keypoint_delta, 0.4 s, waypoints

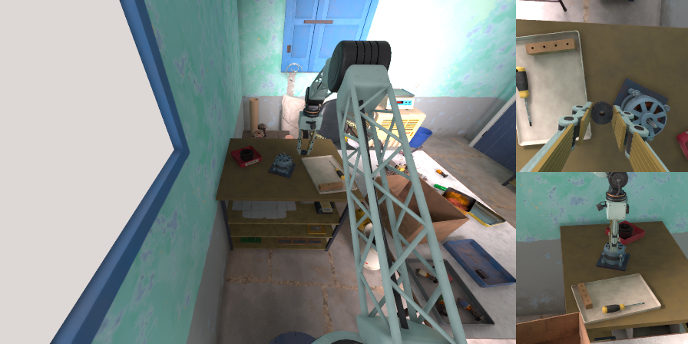R 294 653 959, 1 100 0, -100 1 10, 40. Base. Camera 837, 0 66 75, 100 0 0

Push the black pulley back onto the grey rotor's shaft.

R388491532489500502508499500 B500500500
